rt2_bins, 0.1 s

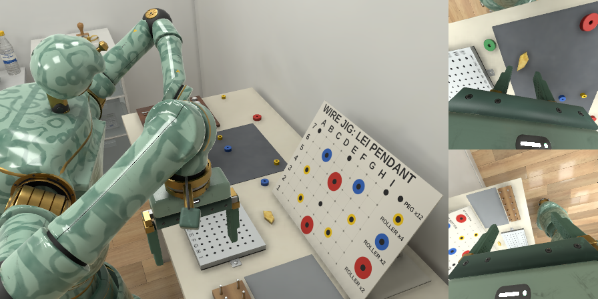R 419 -400 314, 0 1 -100, -97 -26 -1, 110. L 386 150 84, 0 -1 -100, 15 99 -1, 45. Base. Camera 448 -880 812, 4 83 -56, 99 -9 -5

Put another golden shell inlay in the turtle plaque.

0 128 128 128 128 128 128 0 128 128 123 128 128 128 151 128 128 128
